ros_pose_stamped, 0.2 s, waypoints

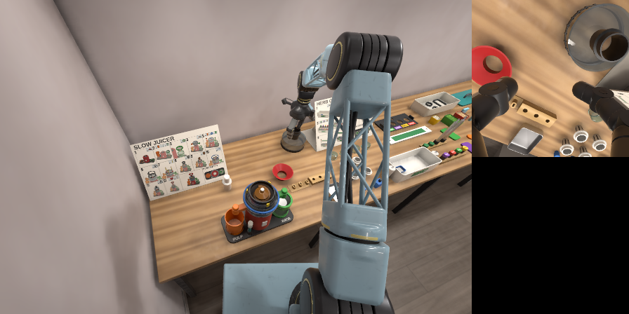R 853 -113 221, 2 -1 -100, 77 -64 2, 64, tips 0 -51 176, 30 121 159, 0 37 177, -30 123 158. Base. Camera 18 202 985, 65 0 -76, -1 -100 0
pose: {position: {x: 0.8530, y: -0.1131, z: 0.2214}, orientation: {x: 0.906, y: 0.423, z: 0.007, w: 0.008}}
gripper: {position: 0.0642}
thumb: {thumb_x: 0.0000, thumb_y: -0.0508, thumb_z: 0.1757}
index: {index_x: 0.0303, index_y: 0.1215, index_z: 0.1594}
middle: {middle_x: 0.0000, middle_y: 0.0367, middle_z: 0.1771}
ring: {ring_x: -0.0303, ring_y: 0.1233, ring_z: 0.1583}
base: {forward: 0.0000, left: 0.0000, turn_left: 0.000}

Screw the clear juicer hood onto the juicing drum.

pose: {position: {x: 0.9010, y: -0.1324, z: 0.2062}, orientation: {x: 0.852, y: 0.523, z: 0.010, w: 0.013}}
gripper: {position: 0.0747}
thumb: {thumb_x: 0.0000, thumb_y: -0.0503, thumb_z: 0.1758}
index: {index_x: 0.0303, index_y: 0.1244, index_z: 0.1561}
middle: {middle_x: 0.0000, middle_y: 0.0477, middle_z: 0.1776}
ring: {ring_x: -0.0303, ring_y: 0.1252, ring_z: 0.1570}
base: {forward: 0.0001, left: 0.0000, turn_left: 0.000}
